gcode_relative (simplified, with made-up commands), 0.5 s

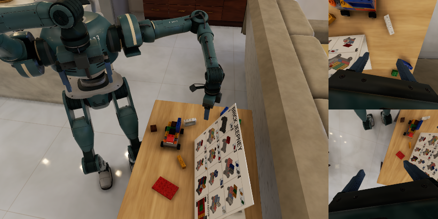R 416 15 505, 0 0 -100, 0 100 0, 110. L 330 490 135, 0 0 -100, -75 66 -1, 78. Base. Camera 1013 58 929, -68 21 -70, 32 95 -3

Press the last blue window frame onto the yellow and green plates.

T2 G91 G1 X-41.9 Y96.9 Z-38.0 A0.2 B-0.2 C-12.1 S77.8
